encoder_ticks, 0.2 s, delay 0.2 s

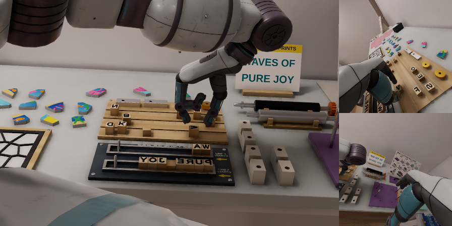R joints 128 63 -62 101 -105 89 -146, 774 -385 313, 0 0 -100, 100 0 0, 119, tips 21 -14 152, 30 130 154, 6 130 155. L joints 135 -2 -113 50 96 -112 152, 878 -19 56, 0 -1 -100, 28 -96 0, 14, tips 21 -34 153, 23 -82 155, 9 -55 93. Torso joints 280. Camera 26 -273 502, 84 32 -45, 37 -93 5
3510,2767,1344,3196,850,3065,387,119,21,-14,152,30,130,154,6,130,155,3589,2029,764,2618,3141,775,3781,14,21,-34,153,23,-82,155,9,-55,93,280

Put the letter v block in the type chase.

3510,2767,1344,3196,850,3065,387,119,21,-14,152,30,130,154,6,130,155,3585,2037,763,2628,3137,781,3785,14,21,-34,153,23,-82,155,9,-55,93,280
